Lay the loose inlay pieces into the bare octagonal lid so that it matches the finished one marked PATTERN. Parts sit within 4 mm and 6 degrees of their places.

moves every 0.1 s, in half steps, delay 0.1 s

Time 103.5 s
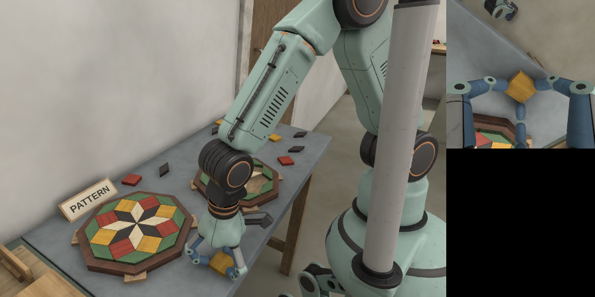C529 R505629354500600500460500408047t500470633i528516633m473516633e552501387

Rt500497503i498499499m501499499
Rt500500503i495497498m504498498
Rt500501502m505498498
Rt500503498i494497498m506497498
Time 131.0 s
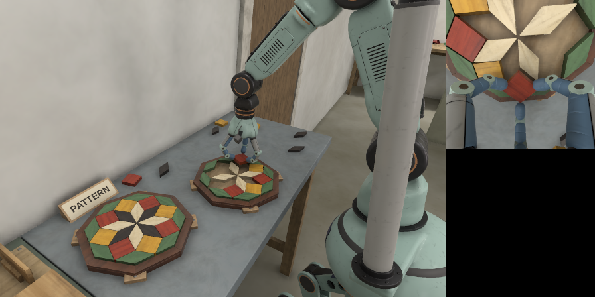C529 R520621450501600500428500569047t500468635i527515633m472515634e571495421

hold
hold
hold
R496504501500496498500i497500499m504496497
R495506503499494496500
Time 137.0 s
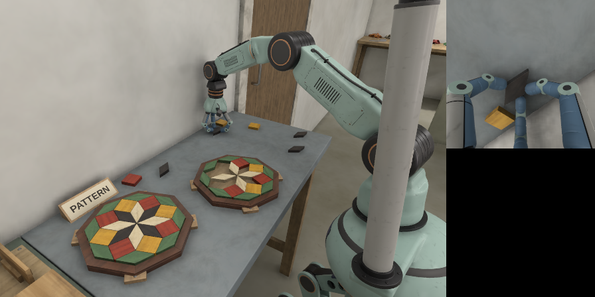C529 R495630518500600500405500531028t500467634i515508633m487508633e549536458

Rt500503499i498499499m500499498
Ri498498499
Rm500498499
Ri499497499
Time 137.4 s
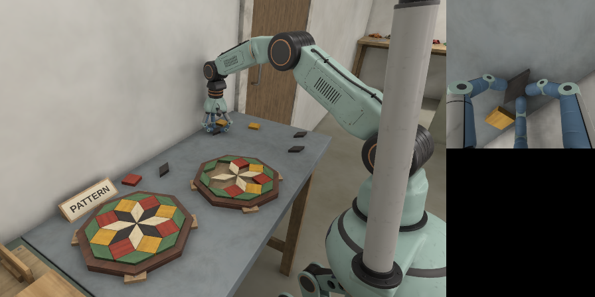C529 R495630518500600500405500531027t500468633i514509632m487508632e549536458

hold
hold
R500486500
R500470498
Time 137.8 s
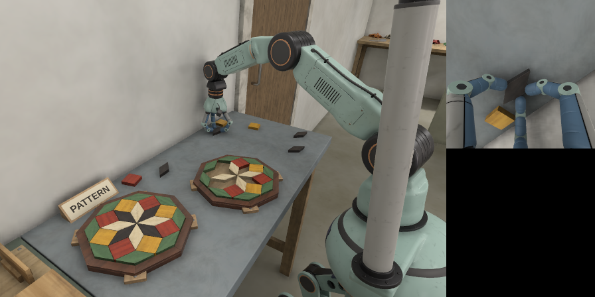C529 R495630518500600499405501531027t500468633i514509632m487508632e549536458

R503456487t500503499i499497499m502499499
R509452469498502500500
R519460435497504503500
R529472404497506503500
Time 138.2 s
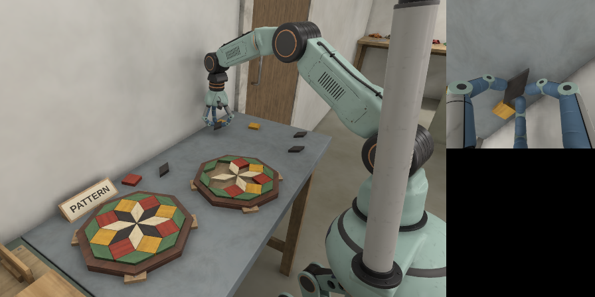C529 R497621514500600499405500532027t500468633i514508632m487507632e551530455

R534480384494508501500i498497498
R535488380492508502500t500504498
R536496381492506502500m502498498
R538498381494506501500i497496498
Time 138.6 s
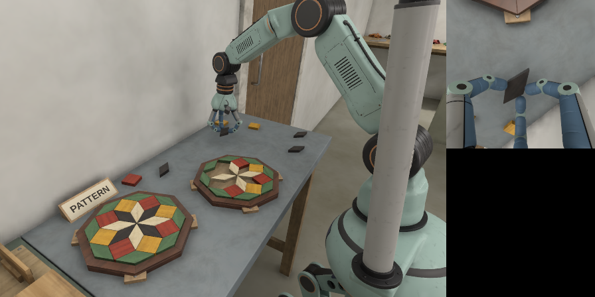C529 R504617489497600496407499537026t500468633i514508632m487507632e559511442

R535498380492508502500
R535500380492508502500
R536504381492506502500
R534506384492506502500
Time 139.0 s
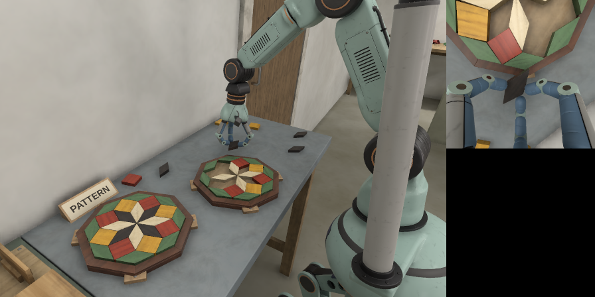C529 R512617463495600492409499542026t500468633i514508632m488507631e567499429

R530510398494506501500
R524512417494506501500
R515512447
R508510473
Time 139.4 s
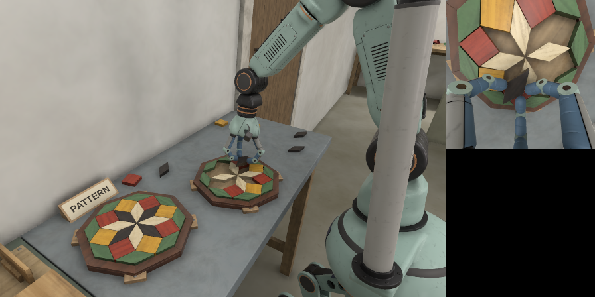C529 R519619442493599489411499546026t500468633i514508632m488507631e574493420

R502506491498500500500
R500502498
Rm501498499
hold
hold
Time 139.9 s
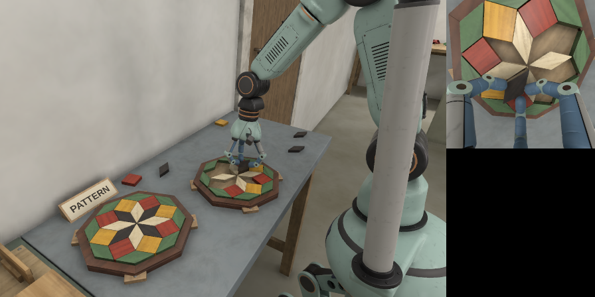C529 R519620440493599488411499546026t500468633i514508632m488507631e574493419

R499502502495500495500
R497506503490500492500
R497512505492500494500
R500514502
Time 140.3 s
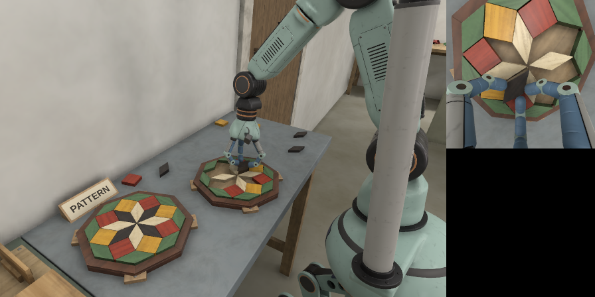C529 R519621440496599484411504546026t500468633i514508632m487507631e572494421

R504510501
R505504503502500500500
R500504502513500493500
R497506497523500486500
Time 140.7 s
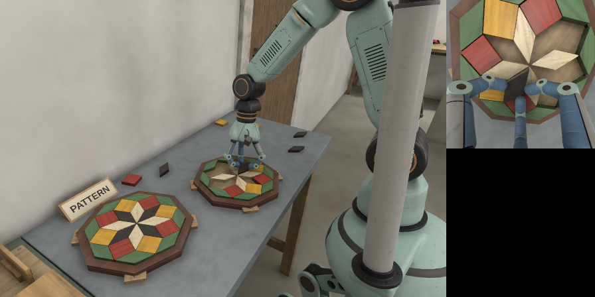C529 R520623441498599485412505546026t500468633i514508632m487507631e570495422

R497506497518500489500
R498506499
Ri498496498m500498500
R500502500
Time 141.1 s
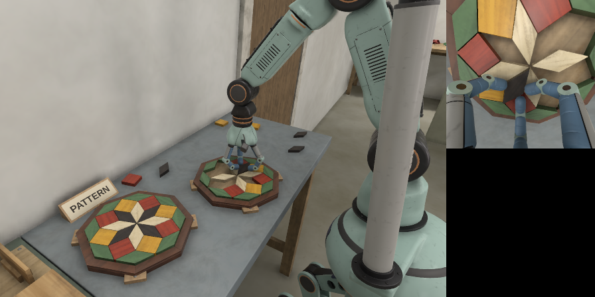C529 R519625441504600495412506547026t500468633i514508632m487507631e568496420

hold
hold
Rt500503498i499497498
Rt500501500i500499500m500499500
Rt500499501i501501500m499501500
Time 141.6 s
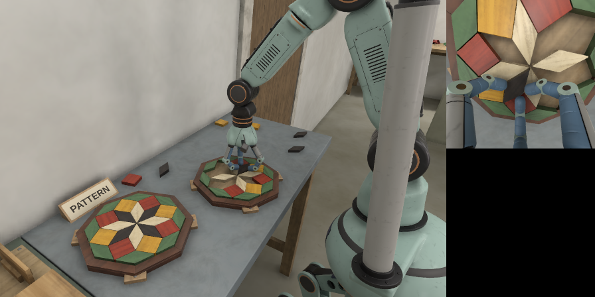C529 R519625441504600495412506547027t500468633i514508632m487507632e568496420

Rt500497504i503502500m497502500
hold
Rt500499500i510506500m490506500
Rt500501498
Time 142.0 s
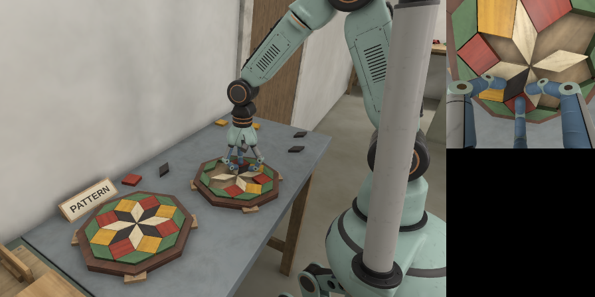C529 R519624441504600495412506547031t500466636i516509632m485508632e568496420

hold
R500498500t500502497
R500492500t500504498m498502500
R500484500t500505499m499501501
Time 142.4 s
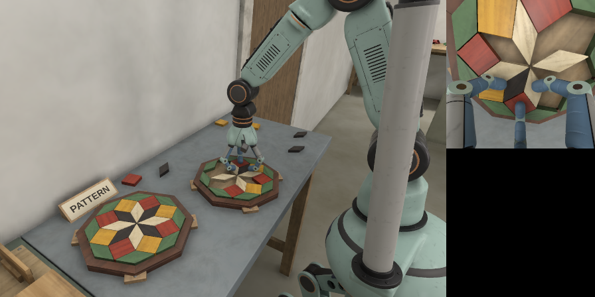C529 R519624441504600495412506547043t500467634i524514632m476513632e568496420

R500476500
R500472500
R502482500
R500494500
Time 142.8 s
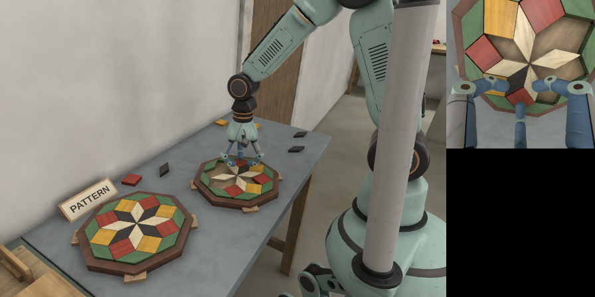C529 R519620441504600495412506547041t500472632i525514632m475514633e571494419

hold
hold
R503498514502504500500t500496501i505503503m495503503
R508496533502512500500t500493504i507504505m493504505
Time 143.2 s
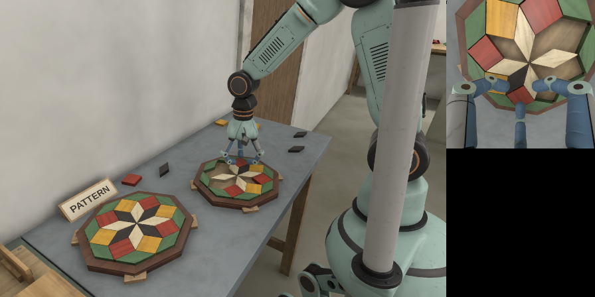C529 R519619441504600495412506547041t500472632i525514632m475514633e572494419

R515498566502526500500
R521498598502536500500m497502502
R525498615502542500500
R527500621504546499500
